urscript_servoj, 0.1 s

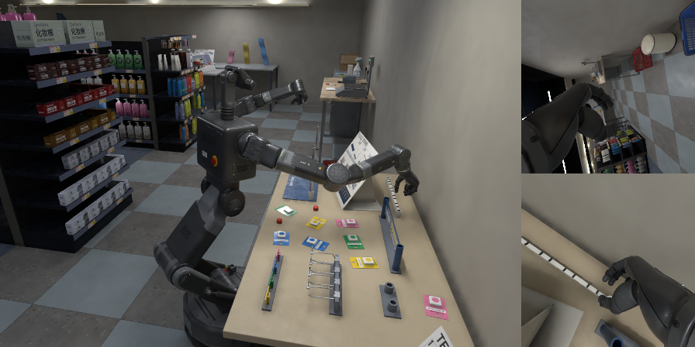R joints 67 46 -31 50 50 -77 31, 621 -513 114, -1 32 -95, 79 -57 -21, 27, tips 15 26 124, 24 68 125, 6 68 125, -10 40 66, -21 39 59. L joints 99 26 -73 61 24 -91 4, 683 347 353, 2 80 -60, -100 1 -3, 34, tips 15 -22 124, 24 -71 125, 7 -71 126, -10 -40 66, -22 -39 59. Torso joints 281. Base. Camera -722 -1359 827, 51 76 -40, 83 -55 1
servoj([1.1636, 0.8013, -0.5389, 0.8661, 0.8696, -1.3423, 0.5346]) # right
rq_move(183) # right
set_thumb([0.015, 0.026, 0.124]) # right
set_index([0.024, 0.068, 0.125]) # right
set_middle([0.006, 0.068, 0.125]) # right
set_ring([-0.010, 0.040, 0.066]) # right
set_little([-0.021, 0.039, 0.059]) # right
servoj([1.7266, 0.4495, -1.2684, 1.0571, 0.4117, -1.5899, 0.0635]) # left
rq_move(164) # left
set_thumb([0.015, -0.022, 0.124]) # left
set_index([0.024, -0.071, 0.125]) # left
set_middle([0.007, -0.071, 0.126]) # left
set_ring([-0.010, -0.040, 0.066]) # left
set_little([-0.022, -0.039, 0.059]) # left
set_torso([0.281])
set_base([0.000, 0.000, 0.0000])

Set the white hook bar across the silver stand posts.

servoj([1.0984, 0.7893, -0.5279, 0.8600, 0.8462, -1.2915, 0.6239]) # right
rq_move(182) # right
set_thumb([0.015, 0.025, 0.125]) # right
set_index([0.024, 0.067, 0.125]) # right
set_ring([-0.010, 0.040, 0.067]) # right
servoj([1.7265, 0.4505, -1.2684, 1.0583, 0.4117, -1.5901, 0.0637]) # left
rq_move(163) # left
set_little([-0.021, -0.039, 0.059]) # left
set_base([0.000, 0.000, 0.0004])
